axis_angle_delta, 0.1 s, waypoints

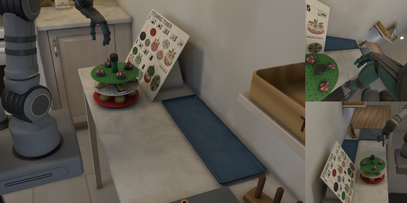R 315 220 278, 0 0 -100, 46 -89 0, 54, tips 12 6 105, 18 73 106, 3 73 105. Base. Camera 145 -779 639, 29 80 -53, 94 -34 1

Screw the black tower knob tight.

position: 0.8 0.7 -0.7; rotation: -0.26 0.17 0.95 0.5; gripper: 4.9; thumb: 0.1 0.5 0.0; index: -0.1 -0.4 0.0; middle: 0.0 -0.5 0.0
base: 0.1 0.0 -0.1
